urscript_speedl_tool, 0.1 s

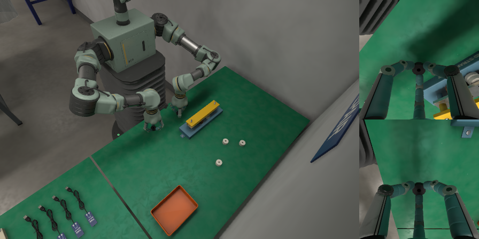R -101 908 597, 0 100 0, 25 0 -97, 23, tips 0 -19 146, 16 9 146, -18 10 146. L 38 941 734, 0 100 0, 84 0 55, 24, tips 0 19 146, 18 -10 146, -19 -10 146. Base. Camera 1787, 4 81 59, 100 -4 0

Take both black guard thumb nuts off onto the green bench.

speedl(in_tool([-0.008, -0.001, 0.117, 0.00, 0.00, 0.00]), a=5) # right
rq_move(241) # right
set_thumb([0.000, 0.000, 0.000]) # right
set_index([0.000, 0.000, 0.000]) # right
set_middle([0.000, 0.000, 0.000]) # right
speedl(in_tool([-0.008, 0.003, 0.040, 0.00, 0.00, 0.00]), a=5) # left
rq_move(240) # left
set_thumb([0.000, 0.020, 0.010]) # left
set_index([0.018, -0.010, 0.011]) # left
set_middle([-0.028, -0.008, 0.020]) # left
set_base([0.000, 0.000, 0.00])
